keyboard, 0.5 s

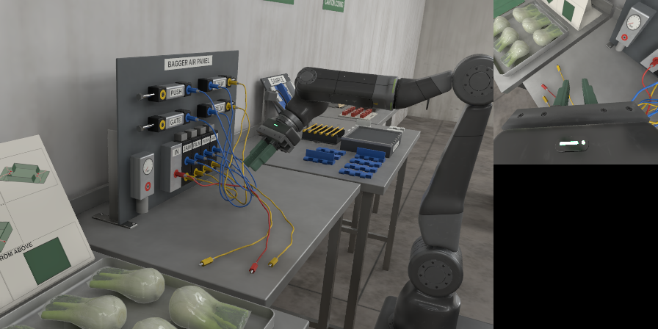R 35 336 1121, -63 70 -33, -47 0 88, 24. Base. Camera 538, 2 29 96, 100 -6 0

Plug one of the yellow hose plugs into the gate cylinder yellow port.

> d43 f88 s71 q20
